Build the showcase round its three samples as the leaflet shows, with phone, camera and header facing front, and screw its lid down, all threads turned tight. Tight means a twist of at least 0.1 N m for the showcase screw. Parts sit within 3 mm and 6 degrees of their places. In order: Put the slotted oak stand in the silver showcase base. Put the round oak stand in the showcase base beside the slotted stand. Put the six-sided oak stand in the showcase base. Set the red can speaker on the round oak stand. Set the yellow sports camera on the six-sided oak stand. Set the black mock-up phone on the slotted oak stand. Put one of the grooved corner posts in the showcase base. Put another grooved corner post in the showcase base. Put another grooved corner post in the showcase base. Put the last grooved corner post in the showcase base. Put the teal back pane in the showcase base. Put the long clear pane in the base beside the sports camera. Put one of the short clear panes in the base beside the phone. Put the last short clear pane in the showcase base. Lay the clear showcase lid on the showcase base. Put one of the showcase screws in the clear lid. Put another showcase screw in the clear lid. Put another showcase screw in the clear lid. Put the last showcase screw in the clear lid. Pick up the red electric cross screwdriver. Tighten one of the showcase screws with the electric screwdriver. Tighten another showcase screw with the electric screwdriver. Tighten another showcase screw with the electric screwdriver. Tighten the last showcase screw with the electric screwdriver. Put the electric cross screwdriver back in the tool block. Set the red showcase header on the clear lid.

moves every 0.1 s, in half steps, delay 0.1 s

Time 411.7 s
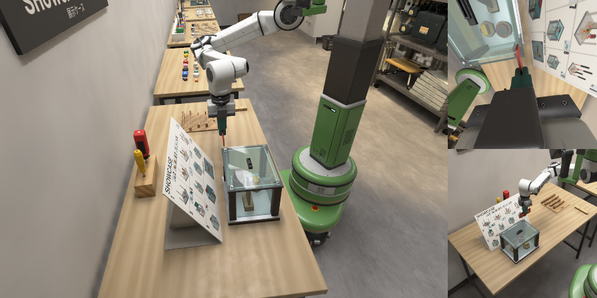C538 R493634447500600500400500490003e473581531

R573480413
R571482417
R562490428
R549502442
R529516464
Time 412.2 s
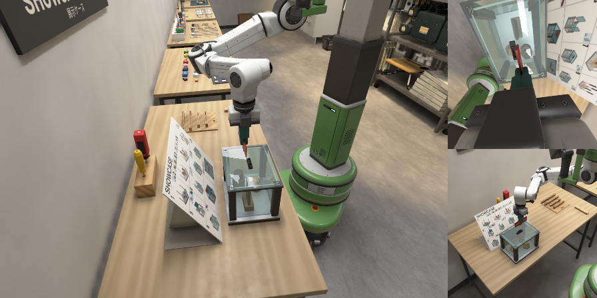C538 R511630425500600500400500490003e475581502

R513526483e508506484
R504522495
R502510499
hold
R500500500
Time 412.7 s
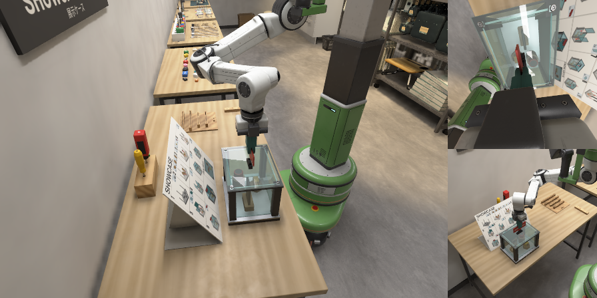C538 R515634420500600500400500490003e477583497

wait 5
R498500501
R496504501
R496506501
R498508501
R500508500
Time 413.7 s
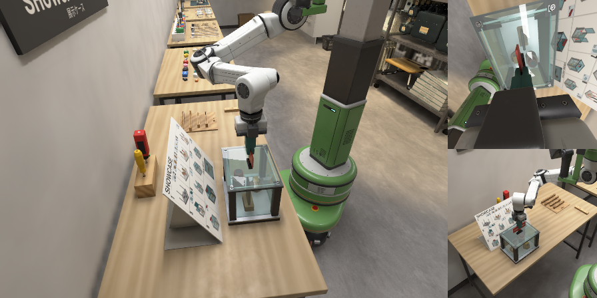C538 R515635420500600500400500490003e477583497

R500508500
R500510500
R501510502
R501508502
R500500500
